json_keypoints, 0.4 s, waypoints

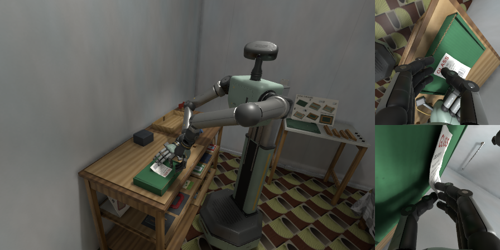R 666 -15 100, 87 38 -31, 1 61 79, 0, tips 0 -7 144, 23 4 146, 0 7 147, -23 4 145. L 593 95 124, 35 -12 -93, 88 -31 37, 14, tips 0 16 145, 23 -15 147, 0 -15 146, -23 -15 147. Base. Camera 878 898 798, -36 -83 -43, -93 37 6
{"right": {"points": [561.9, -61.3, 137.0, 666.2, -21.5, 92.1, 666.5, -9.3, 107.9], "thumb": [0.0, -7.2, 144.2], "index": [23.0, 3.8, 145.7], "middle": [0.0, 7.1, 146.6], "ring": [-23.0, 3.7, 145.0]}, "left": {"points": [550.4, 109.8, 235.7, 607.7, 90.0, 130.8, 577.8, 100.4, 118.1], "thumb": [0.0, 16.4, 144.8], "index": [23.0, -14.9, 146.5], "middle": [0.0, -15.4, 146.1], "ring": [-23.0, -14.9, 146.7]}, "base": [0.0, 0.0, 0.000]}

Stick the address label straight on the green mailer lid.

{"right": {"points": [561.8, -61.3, 137.0, 666.2, -21.4, 92.1, 666.4, -9.3, 108.0], "thumb": [0.0, -2.3, 141.9], "index": [23.0, 2.7, 144.9], "middle": [0.0, 0.1, 143.9], "ring": [-23.0, 4.3, 145.3]}, "left": {"points": [597.2, 72.1, 207.4, 654.4, 52.4, 102.4, 624.6, 62.8, 89.7], "thumb": [0.0, 16.2, 144.9], "index": [23.0, -14.0, 146.1], "middle": [0.0, -15.7, 146.3], "ring": [-23.0, -14.0, 146.2]}}
